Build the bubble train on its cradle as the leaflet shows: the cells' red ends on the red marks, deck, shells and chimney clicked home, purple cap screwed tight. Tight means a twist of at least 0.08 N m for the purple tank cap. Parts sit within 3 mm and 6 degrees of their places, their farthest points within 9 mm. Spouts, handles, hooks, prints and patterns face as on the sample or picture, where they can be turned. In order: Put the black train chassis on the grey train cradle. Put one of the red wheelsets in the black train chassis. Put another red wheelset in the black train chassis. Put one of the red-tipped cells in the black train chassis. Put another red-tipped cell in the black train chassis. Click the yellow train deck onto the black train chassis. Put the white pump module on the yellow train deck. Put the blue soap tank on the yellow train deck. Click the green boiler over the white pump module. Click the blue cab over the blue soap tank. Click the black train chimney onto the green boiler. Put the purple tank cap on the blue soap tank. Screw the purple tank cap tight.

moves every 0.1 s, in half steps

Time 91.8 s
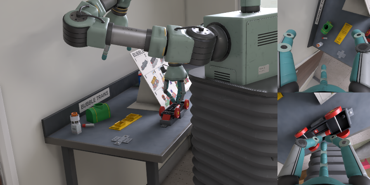C517 R532627613500600500600500504009t500487646i511506647m489506647e584562660 L468563600467589533590518540142t500582647i571459647m429459647e454535524

Rt500505500i495497499m505497499
Rt500505500i495497500m505497500
Rt500505500
Rt500504498i495497497m505497497
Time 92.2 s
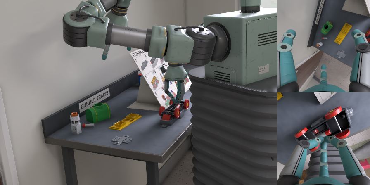C517 R532627613500600500600500504000t500492648i507504648m493504648e584562660 L468563600467589533590518540142t500582647i571459647m429459647e454535524

Rt500506497i493496496m507496496
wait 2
R506504503
R507512507
R509518508
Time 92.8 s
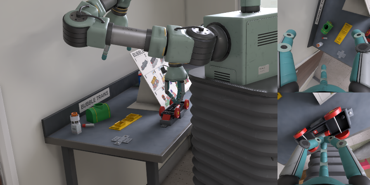C517 R532628614499600500600501504000t500493647i506504647m494504647e584563660 L468563599467589533590518540142t500582647i571459647m429459647e454535524

R507520510
R507520507
R504520504
R503522500
